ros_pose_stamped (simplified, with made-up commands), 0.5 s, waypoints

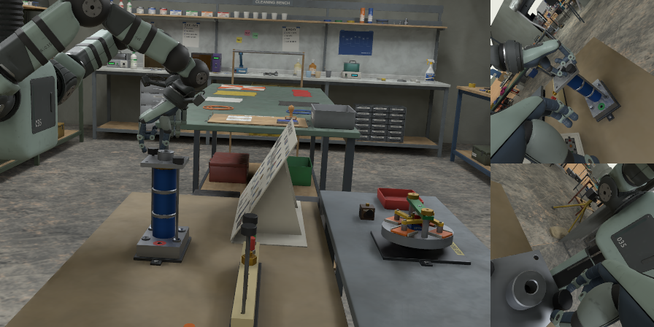R 397 -10 239, 0 -1 -100, -95 -31 0, 18, tips 13 18 104, 13 60 105, 5 36 62, -8 34 55. L 413 174 251, 0 0 -100, -26 97 0, 52, tips 12 -7 105, 20 -71 105, 5 -71 105, -9 -34 55. Base. Camera 677 -1355 502, -4 98 -21, 100 5 4
right_pose: {position: {x: 0.3968, y: -0.0095, z: 0.2387}, orientation: {x: 0.810, y: -0.586, z: 0.003, w: 0.002}}
right_gripper: {position: 0.0176}
right_thumb: {thumb_x: 0.0126, thumb_y: 0.0180, thumb_z: 0.1043}
right_index: {index_x: 0.0130, index_y: 0.0602, index_z: 0.1054}
right_middle: {middle_x: 0.0051, middle_y: 0.0363, middle_z: 0.0620}
right_ring: {ring_x: -0.0084, ring_y: 0.0340, ring_z: 0.0551}
left_pose: {position: {x: 0.4126, y: 0.1744, z: 0.2511}, orientation: {x: 0.131, y: -0.991, z: -0.002, w: 0.000}}
left_gripper: {position: 0.0516}
left_thumb: {thumb_x: 0.0123, thumb_y: -0.0069, thumb_z: 0.1047}
left_index: {index_x: 0.0201, index_y: -0.0711, index_z: 0.1054}
left_middle: {middle_x: 0.0049, middle_y: -0.0713, middle_z: 0.1054}
left_ring: {ring_x: -0.0088, ring_y: -0.0336, ring_z: 0.0550}
base: {forward: 0.0000, left: 0.0000, turn_left: 0.000}

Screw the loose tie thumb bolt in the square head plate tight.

right_pose: {position: {x: 0.3969, y: -0.0105, z: 0.2384}, orientation: {x: 0.832, y: -0.554, z: 0.003, w: 0.001}}
right_gripper: {position: 0.0173}
right_thumb: {thumb_x: 0.0120, thumb_y: 0.0183, thumb_z: 0.1042}
right_index: {index_x: 0.0129, index_y: 0.0600, index_z: 0.1054}
right_middle: {middle_x: 0.0051, middle_y: 0.0364, middle_z: 0.0623}
right_ring: {ring_x: -0.0085, ring_y: 0.0339, ring_z: 0.0543}
left_pose: {position: {x: 0.4129, y: 0.1732, z: 0.2511}, orientation: {x: 0.131, y: -0.991, z: -0.002, w: 0.000}}
left_gripper: {position: 0.0520}
left_thumb: {thumb_x: 0.0125, thumb_y: -0.0065, thumb_z: 0.1047}
left_index: {index_x: 0.0200, index_y: -0.0716, index_z: 0.1054}
left_middle: {middle_x: 0.0049, middle_y: -0.0721, middle_z: 0.1054}
base: {forward: 0.0000, left: -0.0001, turn_left: 0.000}
